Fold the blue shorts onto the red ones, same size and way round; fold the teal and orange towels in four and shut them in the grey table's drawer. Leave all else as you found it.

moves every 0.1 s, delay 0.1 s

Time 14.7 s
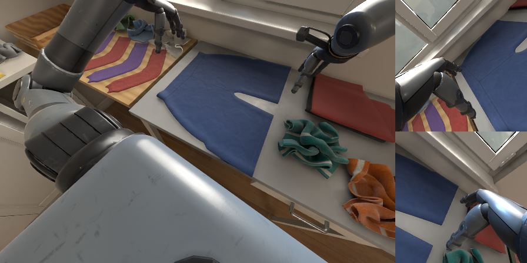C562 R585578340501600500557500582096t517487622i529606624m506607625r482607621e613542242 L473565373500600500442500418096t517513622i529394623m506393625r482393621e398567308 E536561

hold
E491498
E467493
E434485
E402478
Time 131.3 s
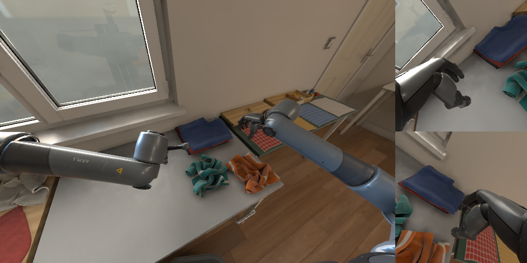C542 R556610369497600509464491593050t517514623i527580625m506580625r484580621e616582268 L463610334497600508535508407050t516487623i527420625m506420624r484420621e389541279 E495542

B496500500
B484500500
B469500500
R500497495500501500500 B456500500
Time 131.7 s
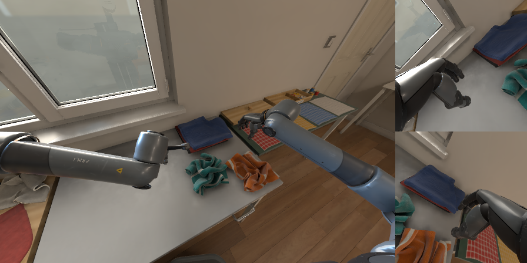C543 R556611368497600508464491593050t517514623i527580625m506580625r484580621e616581268 L463611333497600507535508407050t516487623i527420625m506420624r484420621e389541279 E495542

B449500499
B448500499
B453500499
B464500500
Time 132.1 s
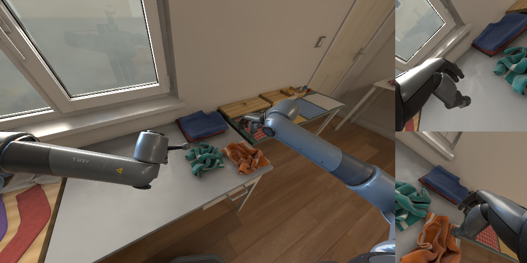C542 R556610369497600509465491593050t517514623i527580625m506580625r484580621e616582269 L463610334497600508535509407050t516487623i527420625m506420624r484420621e389541280 E495542

B480500500
hold
hold
hold
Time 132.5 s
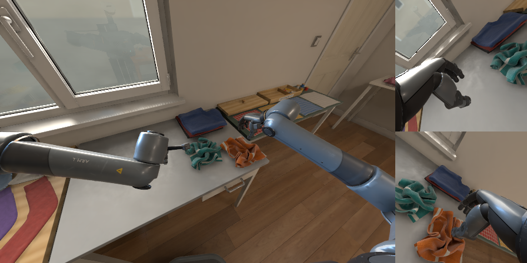C542 R556610369497600509465491593050t517514623i527580625m506580625r484580621e616582269 L463610334497600508535509407050t516487623i527420625m506420624r484420621e389541280 E495542

hold
hold
hold
hold
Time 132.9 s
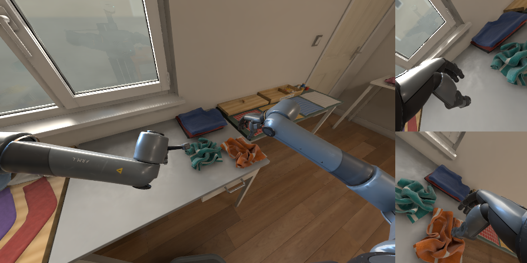C542 R556610369497600508465491593050t517514623i527580625m506580625r484580621e616582269 L463610334497600508535509407050t516487623i527420625m506420624r484420621e389541280 E495542

hold
E503505
E512519
E520533
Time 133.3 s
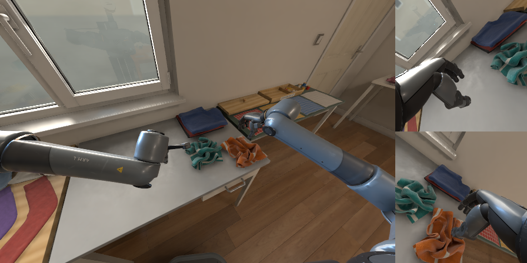C543 R557610368497600508466491594050t517514623i527580625m506580625r484580621e616581267 L463610334497600508535508407050t516487623i527420625m506420624r484420621e389540280 E495543

E520533
hold
hold
hold
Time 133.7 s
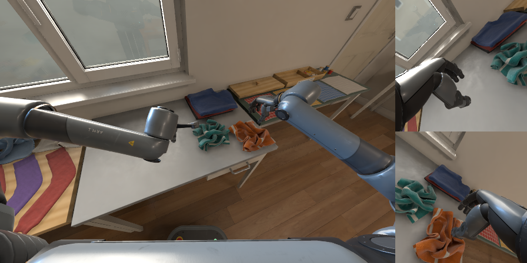C550 R567607365497600509473491596050t517514623i527580625m506580625r484580621e619579260 L471607338498600508528508404050t516487623i527420625m506420624r484420621e394538289 E500550

hold
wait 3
R502500502499501500500t500506500i500495500m500495500r500495500 L507502502500498500500t500494500i499505500m500505500r500505500
R504500505499503500500 L515504504499495500500i499510500m500510500r501510500
R506502508498504500500t500506500i500495500m500495500r500495500 L523508506498492499500t500494500i500505500m500505500r500505500
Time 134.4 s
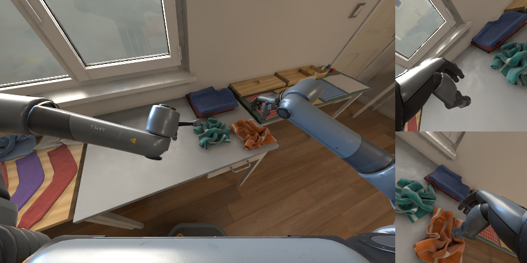C550 R568607365498600508474492596048t517514623i526579625m506579625r484579621e619579260 L473607339498600508529508405048t517486623i526421625m506421624r485421621e395538291 E500550

R507503510497505499500t500501500i500500501m500499500r500495500 L529512507498489499500t500496500i500505500m500505500r500504500
R506502510497506499500t500506500i500497500m500498500 L531514506498488499500t500497500i500503500r500503500e538511526
R505503509497506499500t500501500i500498500m500498500r500499500 L531515505498488499500t500497500e540511523
R504503508497506499500t500504499i500496499r500499500 L530516505498489499500i500501500e538512519
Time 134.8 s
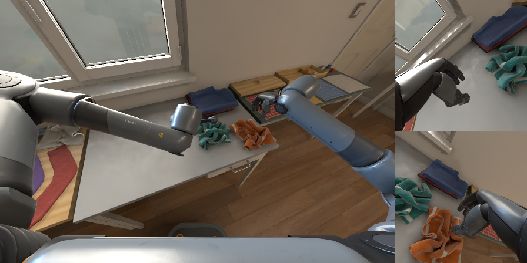C550 R571608369499600504481496598039t517520624i526575625m506575625r485573621e617579264 L484612341498600504543505410034t517480623i526429625m506429624r485428621e409543302 E500550

R503503507498506499500t501512497i499491498m500495499 L529518505497488498500t501491498i500505499m500503499
R501504506498505500500t500499500i500499500m500499500 L528519504497488497500t500499500i500501500m500500501
R499505505499504500500t500497501 L527520503497488497500t501493499i500504499m500502500
R498505504500504500500 L525522502496488496500t500503501i500497500m500499500
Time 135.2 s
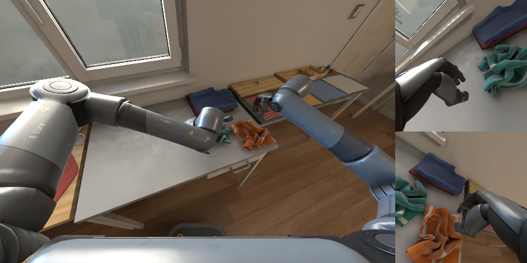C550 R572611372500600500490500599025t517528622i525568624m506571624r485572621e614580268 L498622343501600499559499419025t517474622i525433624m506431624r485430621e425551309 E500550

R499505504500504500500 L523523501496489495500
R499504503500504500500 L520523499496490496500i500497501m500499500
R499504502500503499500t500499500 L518521499497491497500e521513501
R499504501500502500500 L513517499498493497500
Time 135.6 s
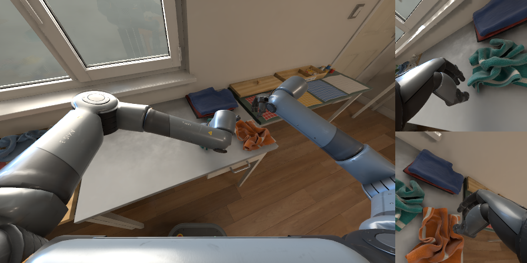C550 R572613374500600500496500600033t517522624i526571625m506572624r485572621e613582269 L508632343507600493572490431029t517476623i526430624m506430624r485430621e437560310 E500550

R500503501500502500500 L509511499498496498500
L504505499499498499500
R499500500
hold
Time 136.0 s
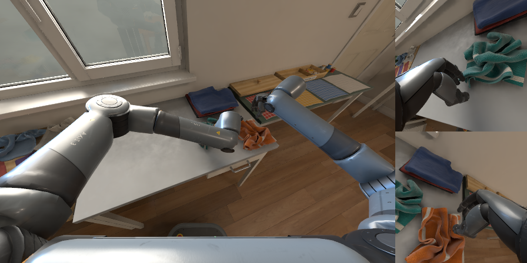C550 R572613374500600500499500600034t517521624i526572625m506572624r485572621e612582270 L513635343510599491576486437030t517476623i526430625m506430624r485430621e442562310 E500550

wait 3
L500500500
hold
hold
R494502496 L496498498501503500500
R487503492500502500500 L490495495501506500500
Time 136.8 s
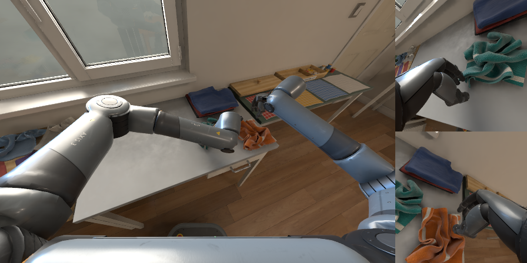C550 R572613374500600500499500600034t517521624i526572625m506572624r485572621e612582270 L513636343510599491577486437030t517476623i526430625m506430624r485430621e442562310 E500550

R479506488500503500500 L484493492501510501500
R475509486500503500500 L479492490502513502500
R473513485500503500500 L477491488502515502500
R474515485500504500500 L476491488502515502500
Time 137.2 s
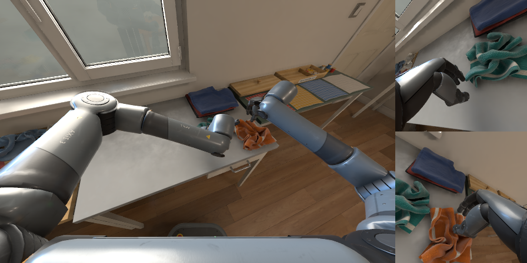C550 R564616370500600500502500600034t517521624i526572625m506572624r485572621e611585270 L506633340508599493567489426030t517476623i526430625m506430624r485430621e433559310 E500550

R475517486500503500500 L475491488502514502500
R476519486500502500500 L475491487502514502500e468484491
R477522487e492511499 L473491486502514502500e468483489
R479525488 L473491487503513501500e467486486
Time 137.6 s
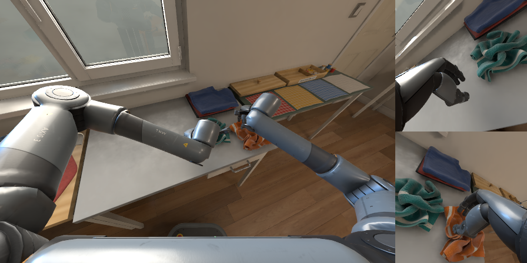C550 R552623363500600500507500600034t517521624i526572625m506572624r485572621e608591269 L495629335503600495549494413030t517476623i526430625m506430624r485430621e420552307 E500550

R481526489 L475492489503512501500e469488485
R484525491 L478494490502510501500e472491485
R489519494500500500500 L483495492501507501500e479493487
R493514496 L488497494501505501500e487493491
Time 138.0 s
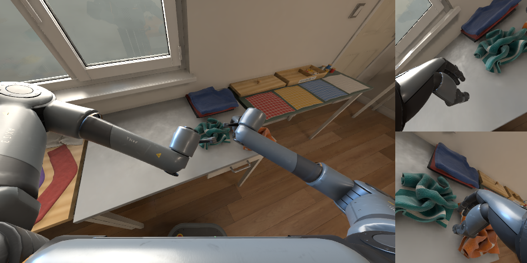C550 R545634359500600500507500600034t517521624i526572625m506572624r485572621e605597268 L485626330501600499533499406030t517476623i526430625m506430624r485430621e406548301 E500550

R497507498 L494498498e493497495
L498500499500501500500e498500498
R500501499 L500501500
hold
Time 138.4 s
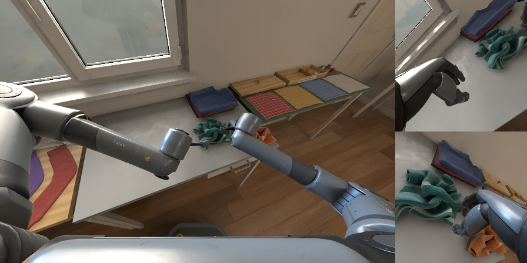C550 R542638357500600500507500600034t517521624i526572625m506572624r485572621e603598267 L481624328500600501527500404030t517476623i526430625m506430624r485430621e402546298 E500550

R500500500
hold
hold
R501499501
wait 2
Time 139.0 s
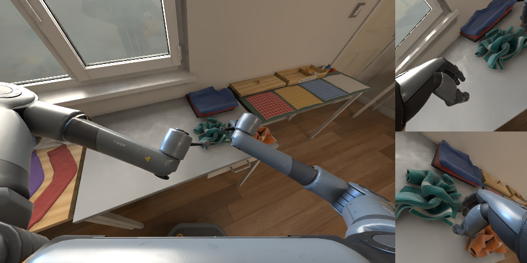C550 R542638358500600500507500600034t517521624i526572625m506572624r485572621e603598267 L481625328500600500527500404030t517476623i526430625m506430624r485430621e402546298 E500550

hold
R501502502
R503504504500499500500
R504506506500497500500
R506508507500497500500
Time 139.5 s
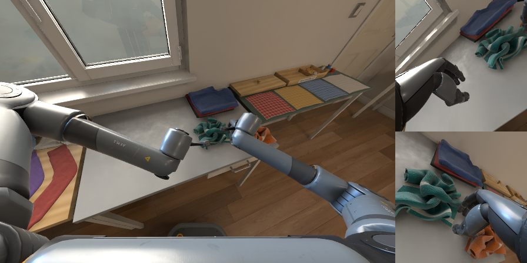C550 R543639358500600500507500600034t517521624i526572625m506572624r485572621e603598267 L481625328500600500527500404030t517476623i526430625m506430624r485430621e402546298 E500550

R505511507500497500500
R504512505500497500500
R502513503
R500514501500499500500
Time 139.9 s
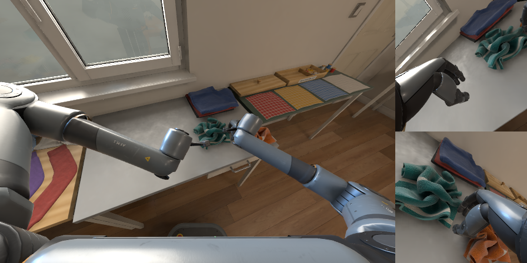C550 R545643362500600500502500600034t517521624i526572625m506572624r485572621e603598267 L481625328500600500527500404030t517476623i526430625m506430624r485430621e402546298 E500550

R497511501
R495509501
R494505500
R495502500
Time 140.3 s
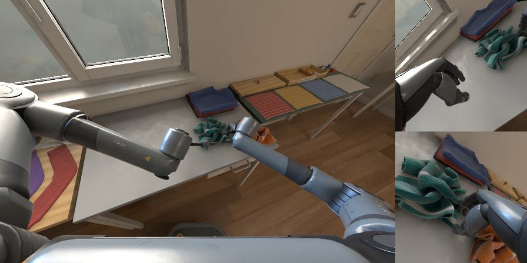C550 R544648362500600500501500600034t517521624i526572625m506572624r485572621e602600267 L481625328500600500527500404030t517476623i526430625m506430624r485430621e402546298 E500550

hold
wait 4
R500500499
hold
hold
